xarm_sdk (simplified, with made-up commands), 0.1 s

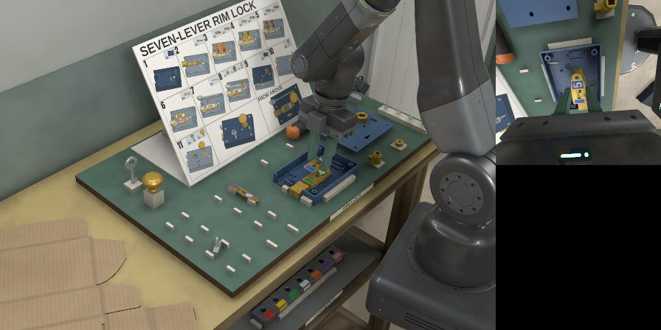R 382 -110 896, 2 11 -99, -97 24 0, 27. Base. Camera -36 885 1694, 40 -68 -61, -85 -52 2
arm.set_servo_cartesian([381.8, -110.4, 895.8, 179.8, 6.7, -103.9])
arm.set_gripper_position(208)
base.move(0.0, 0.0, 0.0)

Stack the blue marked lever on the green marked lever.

arm.set_servo_cartesian([379.5, -104.3, 892.3, 180.0, 6.9, -101.8])
arm.set_gripper_position(0)
base.move(0.0, -0.1, 0.0)
